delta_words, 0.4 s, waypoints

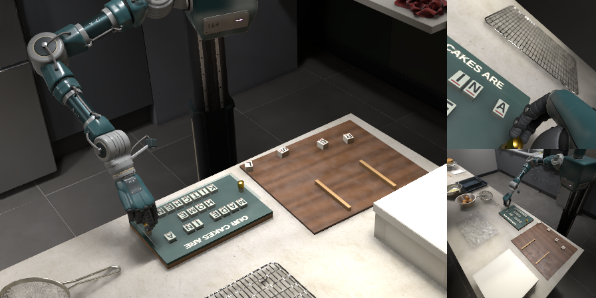R -283 1203 1421, 1 100 0, 55 -1 -83, 9, tips 14 33 124, 25 55 124, 7 57 125, -10 43 56, -22 42 51. Base. Camera 1268, -4 57 82, 100 7 0

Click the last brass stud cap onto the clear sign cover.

R down 4 away 2 tipaway 0 close 9t503522492i498492497m499487494r500500500l501499501 B500500500
